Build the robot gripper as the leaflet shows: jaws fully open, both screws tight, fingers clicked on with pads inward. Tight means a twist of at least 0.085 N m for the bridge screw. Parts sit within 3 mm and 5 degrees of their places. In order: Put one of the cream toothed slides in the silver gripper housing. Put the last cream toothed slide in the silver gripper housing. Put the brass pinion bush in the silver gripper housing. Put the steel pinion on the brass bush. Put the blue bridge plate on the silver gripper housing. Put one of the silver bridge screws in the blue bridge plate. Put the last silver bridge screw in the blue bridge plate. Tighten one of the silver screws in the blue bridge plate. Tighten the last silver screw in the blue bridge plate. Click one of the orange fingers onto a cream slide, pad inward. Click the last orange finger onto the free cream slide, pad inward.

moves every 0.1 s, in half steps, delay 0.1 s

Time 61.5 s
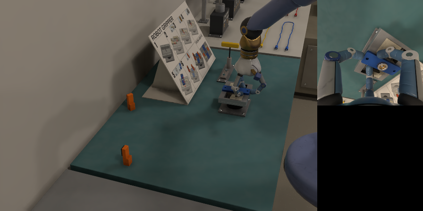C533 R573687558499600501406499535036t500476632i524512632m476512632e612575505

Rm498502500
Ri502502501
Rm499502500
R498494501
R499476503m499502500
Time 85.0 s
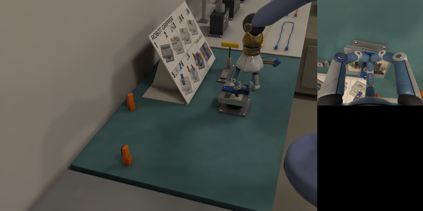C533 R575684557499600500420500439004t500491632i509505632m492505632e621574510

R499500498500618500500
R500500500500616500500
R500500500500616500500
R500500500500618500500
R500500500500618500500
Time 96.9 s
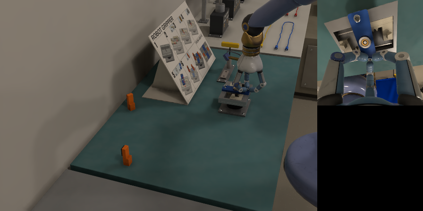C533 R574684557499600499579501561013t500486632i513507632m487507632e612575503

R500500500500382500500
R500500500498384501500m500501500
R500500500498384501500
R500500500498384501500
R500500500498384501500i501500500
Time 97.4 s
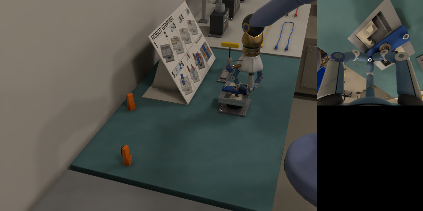C533 R575684557500600499480501598013t500485633i512508633m487508632e615574506

R500500500500384500500
R500500500500384500500
R500498500498384501500
R500500500498386501500
R500500500498386501500
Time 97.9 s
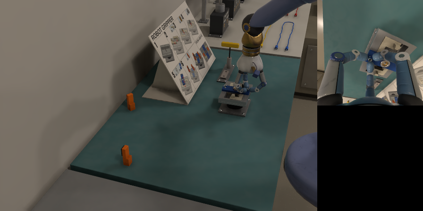C533 R575684557500600499404500526014t500485633i513508633m487508632e618574508

R500500500500384500500
R500500500501384502500
R499500498499384503500
R500500500498384501500
R500500500500386500500
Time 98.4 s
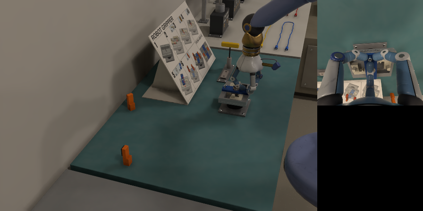C533 R575684557500600499433499426014t500485633i513508633m487508632e621575510

R500500500500384500500
R500498500501384502500
R500498500499384503500
R500500500498392501500
R500500500500400500500
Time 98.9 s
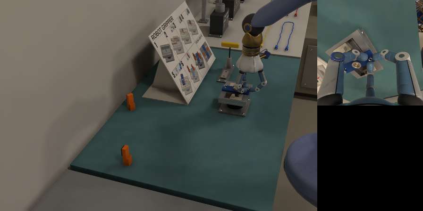C533 R575684557500600499535499406014t500485633i513508633m487508632e624575513

R500500500501428502500e520504516
R500500500501468502500
hold
hold
Ri499500500
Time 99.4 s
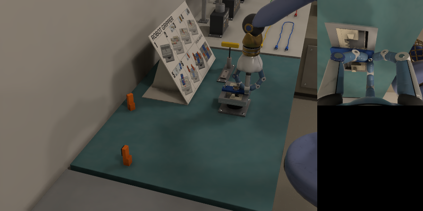C533 R574684557500600500570500429014t500485633i513508633m487508632e626576515

R500500500500504500500t500505500i496497500m504498501
R498500501500508500500
R498500501500524500500t500505500i496497500m504497500
R500500500500544500500t500505500i500500499m505497500
R500500500500572500500t500500499i498499499m501499499
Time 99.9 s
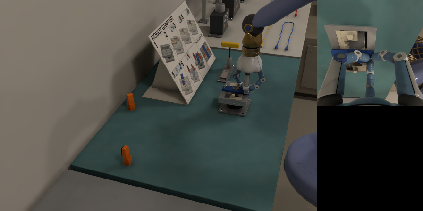C533 R574684557500600500560500420006t500490633i511506633m490506633e626576514

R500500500499596498500t500502498i495498497m504497497
R502500499499608498500t500504496i491496494m507495493
R500500500502610499500t500506496i489495493m509494493
R500500500502608499500t500506496i490495493m508495493
R500500500500610500500i491496494m507495494
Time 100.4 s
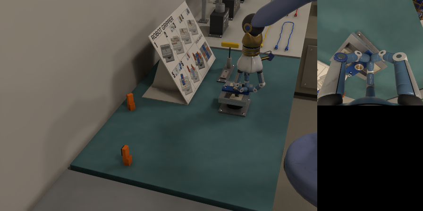C533 R574684557500600500472500404003t500490632i509505632m492505632e622575511

R500500500500610500500
R500500500500610500500
R500500500500610500500
R500500500500610500500
R500500500500610500500
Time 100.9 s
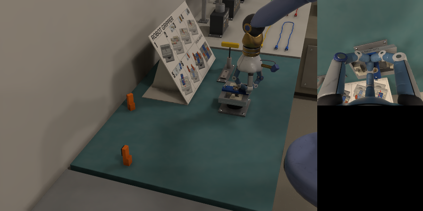C533 R575684557499600500403499476003t500490632i509505632m492505632e619574508

R500500500502610499500
R498500501502608499500i493495495m508496495
R498500501500610500500
R498498501500610500500
R500500500500610500500
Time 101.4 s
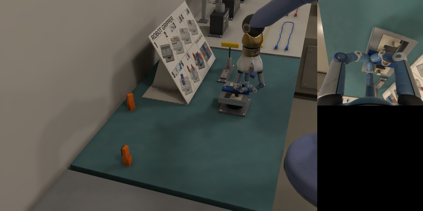C533 R575684557500600500431500572003t500490632i509504632m492505632e616574506

R499500498501610502500
R498500501502610499500e495500496
R498500501502610499500
R498500501500608500500
R498498501501610502500
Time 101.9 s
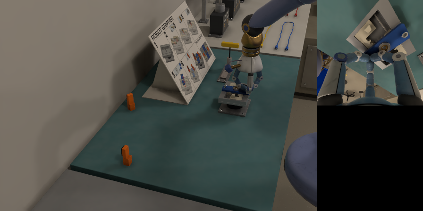C533 R575684557501600500528500596003t500490632i509504632m492505632e614575505

R498498501502610499500
R498500501502610499500
R498500501500608500500
R498498501501608502500
R499498503502610499500
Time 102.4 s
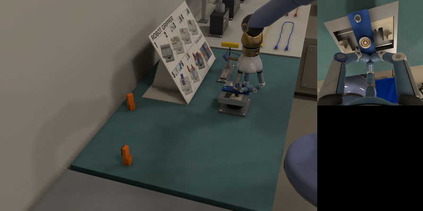C533 R574684557500600499597500525003t500490632i509504632m492505632e611575502

R501498502502610499500
R501498502500610500500t500506495i492496495m507494494
R501498502500610500500
R501498502502602499500
R500498500502564499500
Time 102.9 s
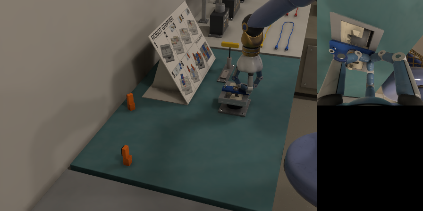C533 R574685557500600499571499429003t500490632i509504632m492505632e607575499

R500498500500524500500
R499498503500504500500t500505496i494497496m506496495
Rt500504497i495498497m505497496
Ri496498497m504497497
R500498500500494500500t500501499i498499499m502499499
